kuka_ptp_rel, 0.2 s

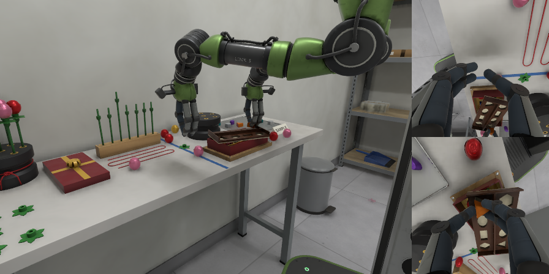R joints -34 -7 99 -36 -81 -104, 406 -74 87, -3 3 -100, -78 63 4, 11, tips 0 -16 146, 12 10 147, -12 14 146. L joints 7 -3 101 23 -67 141, 492 235 122, -4 2 -100, 88 -48 -4, 11, tips 0 15 145, 12 -13 146, -12 -14 147. Torso joints 777. Base. Camera 63 819 334, 50 -81 -31, -85 -52 -1

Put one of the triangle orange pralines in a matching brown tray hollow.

R: PTP_REL {A1 -0.22, A2 -0.02, A3 -1.01, A4 -0.33, A5 0.62, A6 1.11}
R: GRIP(0.0)
L: GRIP(11.4)
